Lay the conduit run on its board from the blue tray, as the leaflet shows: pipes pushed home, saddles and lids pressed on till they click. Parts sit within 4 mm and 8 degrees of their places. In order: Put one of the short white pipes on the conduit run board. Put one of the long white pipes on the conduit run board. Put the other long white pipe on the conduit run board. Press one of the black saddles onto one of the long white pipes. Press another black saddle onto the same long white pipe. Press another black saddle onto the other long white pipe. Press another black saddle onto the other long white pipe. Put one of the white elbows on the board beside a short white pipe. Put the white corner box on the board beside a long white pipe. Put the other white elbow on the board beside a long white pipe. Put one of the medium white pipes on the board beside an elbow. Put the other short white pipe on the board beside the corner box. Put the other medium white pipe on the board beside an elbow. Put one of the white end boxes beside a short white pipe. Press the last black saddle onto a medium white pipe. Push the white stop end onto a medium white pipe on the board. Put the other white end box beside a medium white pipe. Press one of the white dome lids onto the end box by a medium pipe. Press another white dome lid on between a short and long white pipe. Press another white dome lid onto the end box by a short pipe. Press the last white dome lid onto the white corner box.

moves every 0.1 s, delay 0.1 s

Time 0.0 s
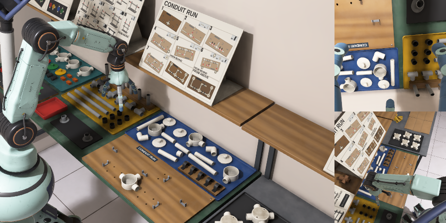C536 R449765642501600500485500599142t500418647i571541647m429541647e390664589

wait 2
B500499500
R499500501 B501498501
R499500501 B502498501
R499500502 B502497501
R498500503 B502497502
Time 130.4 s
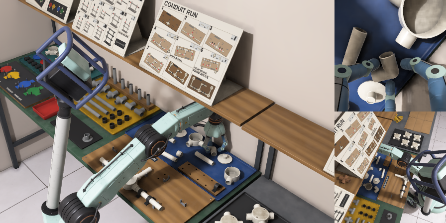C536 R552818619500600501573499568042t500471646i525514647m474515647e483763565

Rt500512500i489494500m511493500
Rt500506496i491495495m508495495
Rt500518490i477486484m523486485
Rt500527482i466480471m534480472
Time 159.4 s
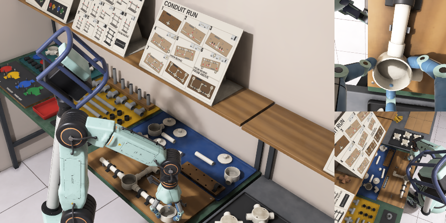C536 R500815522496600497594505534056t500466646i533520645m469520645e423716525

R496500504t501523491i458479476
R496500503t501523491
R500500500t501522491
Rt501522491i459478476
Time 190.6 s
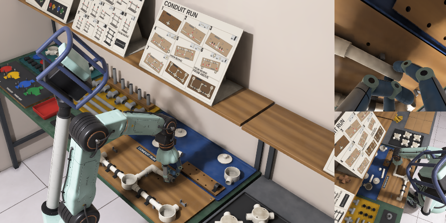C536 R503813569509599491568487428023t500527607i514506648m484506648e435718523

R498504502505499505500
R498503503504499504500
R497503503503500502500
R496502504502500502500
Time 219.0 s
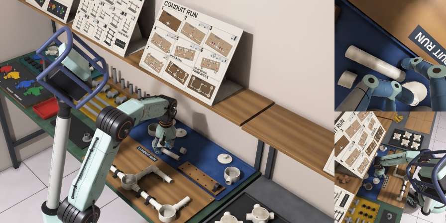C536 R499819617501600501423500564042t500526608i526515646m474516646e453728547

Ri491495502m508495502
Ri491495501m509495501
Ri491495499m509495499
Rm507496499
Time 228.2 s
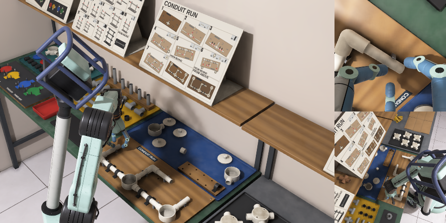C536 R443810619500600499568501573050t500476644i532519647m467519647e439720536

R537496488502491498500
R543499486502489497500
R547500485502488496500t500499500
R550500484502488496500
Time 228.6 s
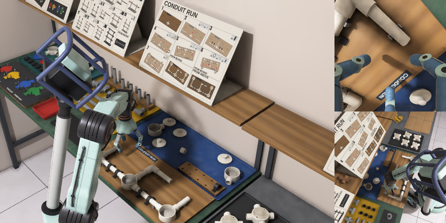C536 R458808614502600502558497581073t500455646i539522647m461522647e440720531

R550500484502488496500
R550500485502488496500
R551500484502488496500
R550500484501488495500
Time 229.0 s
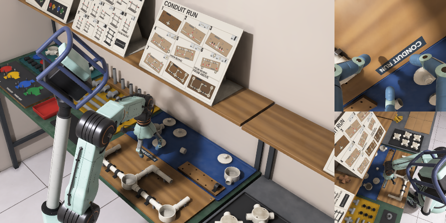C536 R478808608505600506544492590074t500455646i539523647m461522647e440719528

R550500484501488495500
R550500485502488495500
R550501485501488495500
R550501485501488495500
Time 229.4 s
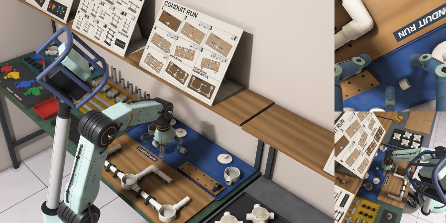C536 R502808601510599511524487596074t500455646i539523647m461522647e442720530

R551500485502488494500
R551500484502488493500
R550500484502488493500
R551501485502488492500
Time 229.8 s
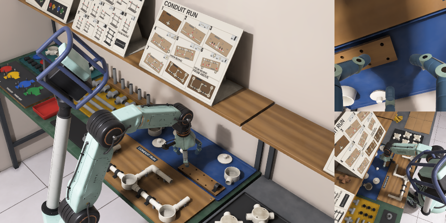C536 R524808594515598515505484599074t500455646i539523647m461522647e448723533

R550501485503489492500
R551500484502489491500
R549500485501489492500
R548502486500489494500
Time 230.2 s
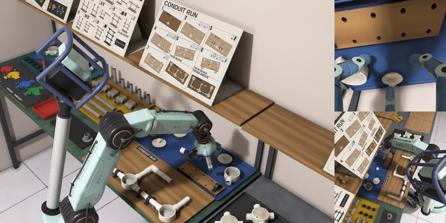C536 R547808587522595522485481597074t500455646i539523647m461522647e457727535

R545504487498490496500
R534504490497493499500
R522504494497495500500
R511503497
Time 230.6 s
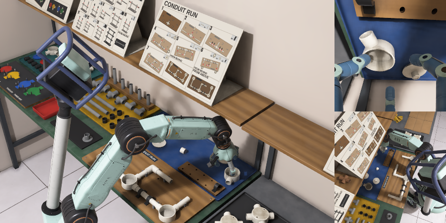C536 R565809581523595523470485594074t500455646i539523647m461522647e470735537

hold
hold
hold
R500501499496501504500
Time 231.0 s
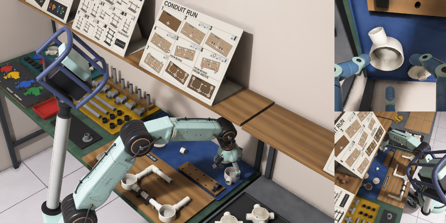C536 R568810581523595522468486594074t500455646i539523647m461522647e473737537

R501503498493501508500
R503504498491501510500
R503504498490501511500
R502506498490501511500
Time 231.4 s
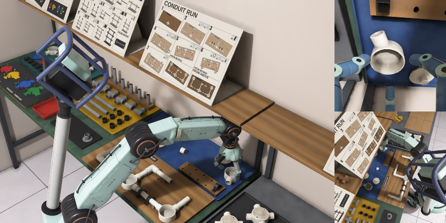C536 R568811580514598513471491595074t500455646i539523647m461522647e478742540

R502510497491501510500
R501513498494501506500
R500515499
R499510500
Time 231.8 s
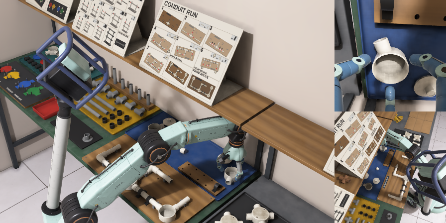C536 R569815578501600501473500596074t500455646i539523647m461522647e487754545

hold
hold
hold
Rt500512500i490494499m511494499
hold
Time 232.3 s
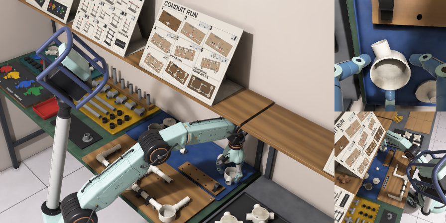C536 R569817578501600500473500596074t500455646i539523647m461522647e487754545

Rt500512500i490494500m510494500
Rt500507498i489493497m511494497
Rt500520493i473484489m526485489
Rt500532486i460477477m539477477
Rt500533485i460477476m539477476
Rm539477477
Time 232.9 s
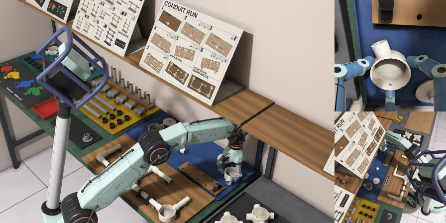C536 R569817578501600500473500596058t500463646i532519646m468519646e487754545

hold
Rt500531486
hold
R500496500502500498500
R499491499507500493500
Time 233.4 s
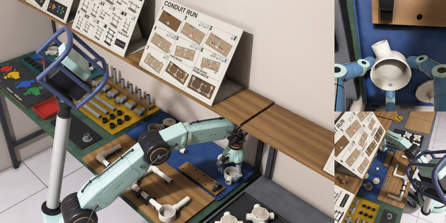C536 R569817578501600501473500596058t500464646i532519646m468519646e487754545

R498484498511500488500
R498480498514500485500
R498478498516500483500
R497476498516500483500
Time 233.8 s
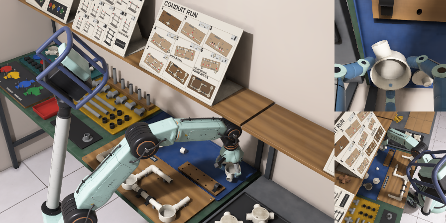C536 R569810578519596518471488595058t500464646i532519646m468519646e477741539

R494478496513502487500
R489485493509503493500
R480493487504505500500
R469498480499509507500
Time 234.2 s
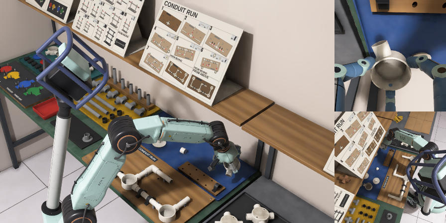C536 R565802576535588533472476593058t500464646i532519646m468519646e463729532

R461503475494511514500
R457507473489513519500
R457510473486513521500
R458510473486513520500
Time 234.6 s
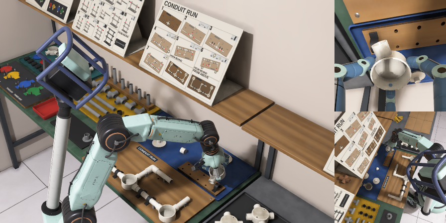C536 R548804565520596519493482598058t500464646i532519646m468519646e454724529

R464511477488512516500
R472513482491509511500
R482516488494506507500
R492518495
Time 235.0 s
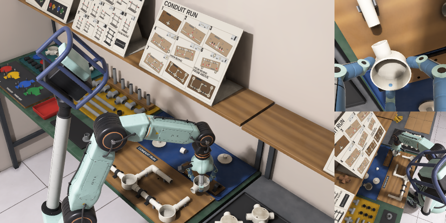C536 R534810555503600503510497599058t500464646i532519646m468519646e451723529

R498515499498501502500
R500507500
hold
hold
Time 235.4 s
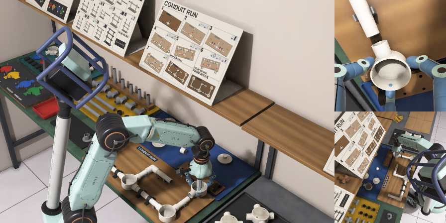C536 R532815555500600500512500599058t500464646i532519646m468519646e453724530

hold
R499501498501500500500
R497502496
R496502496
R496502497
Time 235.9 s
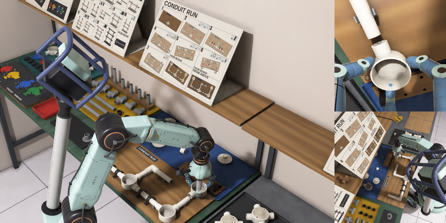C536 R532815554500600501512499599058t500464646i532519646m468519646e452724529

R497502497
R497502497
R496502496500499500500
R495502496
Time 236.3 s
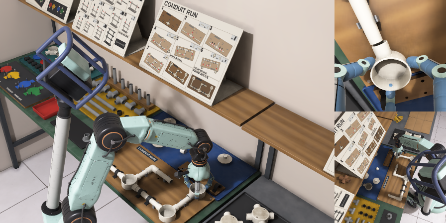C536 R530815552501600501512499599058t500464646i532520646m468519646e451723529

R495502496
R500500500
R501501501t500529488i462474477m539475477
hold
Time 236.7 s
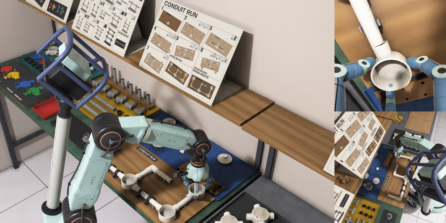C536 R530815552501600501511499599058t500465645i532520646m468519646e450723528

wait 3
R500502499
R501502499
R502502499
R501502498
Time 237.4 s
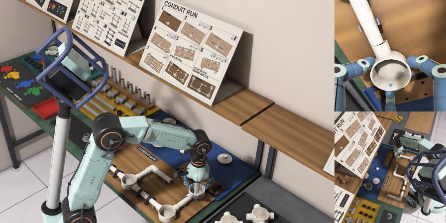C536 R530815552501600501511499599058t500464645i532520646m468519646e450723529

R499502497
R498502496
R497502496
R496502496
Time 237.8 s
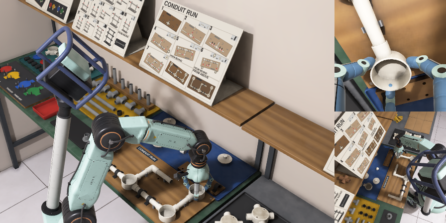C536 R530815551501600501511499599058t500464645i532519646m468519646e450722528

R496502496
R496502496
R496502496
R495502496
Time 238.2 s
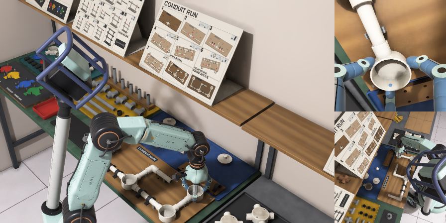C536 R528815549501600501511499599058t500464645i532519646m468519646e449722528

R496502496
hold
R500500500500500500500
R500501500
hold
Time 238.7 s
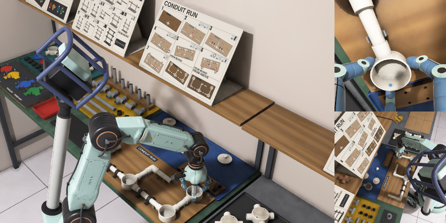C536 R527815548501600501511498599058t500464645i532519646m468519646e447721527

hold
hold
hold
R500500500
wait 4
Rt500516496i478486492m522487492
Rt500501500i499500500m501500500
Rt500498500i502501500m498501500
Rt500496500i503502500m497502500
Rt500490500i508504500m492504500
Rt500490500i509504500m491505500
Rt500494500i506502500m494503500
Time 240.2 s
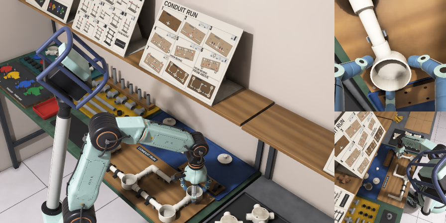C536 R527815548501600501511499599068t500458646i536522647m464521646e447721527

Rm498501500
hold
Rt500500501
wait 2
R500492500
R501483500
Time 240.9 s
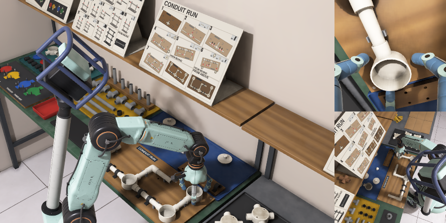C536 R527815548501600501511499599080t500452647i542524647m458524646e447721527

R505479501500495500500
R511480503501489499500
R520488506501481498500
R527495509501474497500
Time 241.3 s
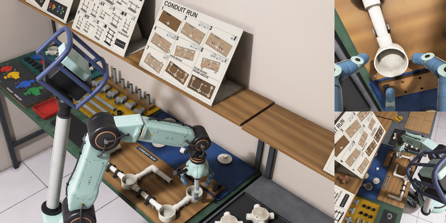C536 R529807549501600502503498600080t500452647i542524647m458524646e447721527

R531501510501471497500
R533503510501469496500
R533504510501469495500
R530505509501471495500
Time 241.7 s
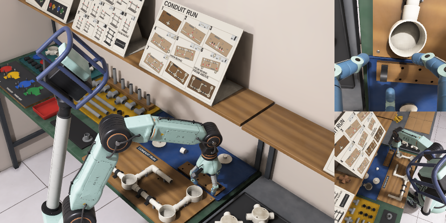C536 R543807553504600504461498592080t500452647i542524647m458524646e457726530

R523505507501478496500
R514503505500486497500
R507501502500493498500
hold
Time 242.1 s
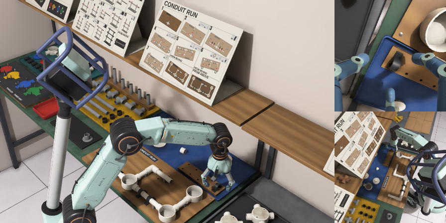C536 R553808557507599507433500574080t500452647i542524647m458524646e465730531

R500500500
hold
Rt500512500i491495500m509495500
Rt500516502i486492500m514492500
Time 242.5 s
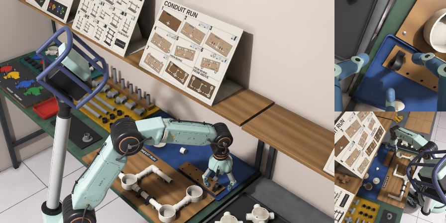C536 R553809557508599507431500573080t500452647i542524647m458524646e465730531

Rt500521500i486492500m514492500
Rt500529491
Rt500533484
Rt500529483i498499500
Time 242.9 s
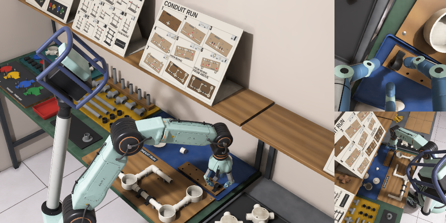C536 R553809557508599507432500573043t500477646i528516647m472516647e465730531

Rt500523485
Rt500519486
Rt500517487
Rt500515486
